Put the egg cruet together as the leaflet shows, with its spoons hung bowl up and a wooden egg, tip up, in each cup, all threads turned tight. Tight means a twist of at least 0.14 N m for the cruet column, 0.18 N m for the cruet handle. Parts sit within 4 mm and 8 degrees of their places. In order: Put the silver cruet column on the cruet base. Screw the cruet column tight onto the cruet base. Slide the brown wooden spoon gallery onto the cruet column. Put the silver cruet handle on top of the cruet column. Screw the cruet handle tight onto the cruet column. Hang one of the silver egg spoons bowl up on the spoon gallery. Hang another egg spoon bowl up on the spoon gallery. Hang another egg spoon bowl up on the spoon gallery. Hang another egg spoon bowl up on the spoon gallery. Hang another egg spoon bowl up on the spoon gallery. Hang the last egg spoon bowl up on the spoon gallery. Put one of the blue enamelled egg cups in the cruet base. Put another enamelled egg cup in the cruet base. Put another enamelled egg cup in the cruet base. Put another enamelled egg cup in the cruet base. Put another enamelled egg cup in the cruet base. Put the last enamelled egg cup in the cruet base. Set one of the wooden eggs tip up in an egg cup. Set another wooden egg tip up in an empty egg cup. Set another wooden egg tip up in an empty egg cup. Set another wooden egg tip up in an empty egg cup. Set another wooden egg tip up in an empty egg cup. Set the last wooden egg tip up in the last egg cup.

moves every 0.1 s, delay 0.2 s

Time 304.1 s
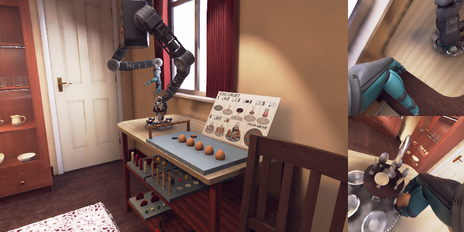C512 R473590686500600500401500512036t515521624i523572626m506572625r490541559e513496613 L451550740431571491430430484096t515512623i521394624m504394625r487393622e378499746

R502502501
R503504501
R502506501
R501507500
R500507500
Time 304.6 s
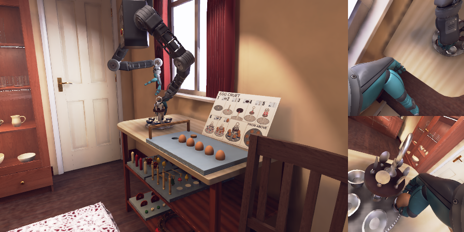C512 R474590686500600500401500512036t515521624i523572626m506572625r490541559e513496613 L451550740431571491430430484096t515512623i521394624m504394625r487393622e378499746

R500506500
hold
R500501500
hold
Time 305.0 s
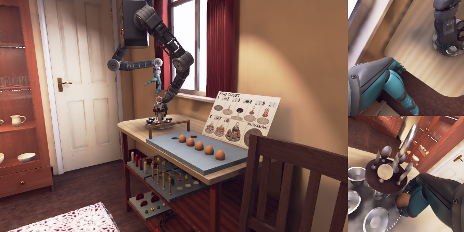C512 R474593686500600500401500512036t515521624i523572626m506572625r490541559e512497614 L451550740431571491430430484096t515512623i521394624m504394625r487393622e378499746

hold
R500501500500502500500t500504500i500498500
R500501500500503500500t500501500i500499500m500499500
Rt500499500i500501500m500501500
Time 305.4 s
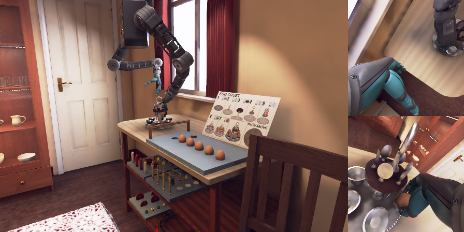C512 R474593686500600500401500512036t515521624i523572626m506572625r490541559e512497614 L451550740431571491430430484096t515512623i521394624m504394625r487393622e378499746

R500500500500501500500t500497500i500503500m500504500
Rt500495500i500505500m500506500
Rt500492500i500508500m500508500r500499503
Rt501495500r500499505
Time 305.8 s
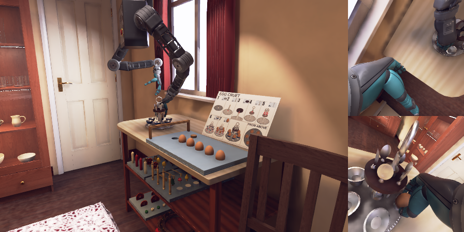C512 R474594686500600500401500515040t514519624i524574626m506574625r490541559e512497613 L451550740431571491430430484096t515512623i521394624m504394625r487393622e378499746

Rr500499505
R500499500t500499500r500500504
R500493500t500499500
R501485500
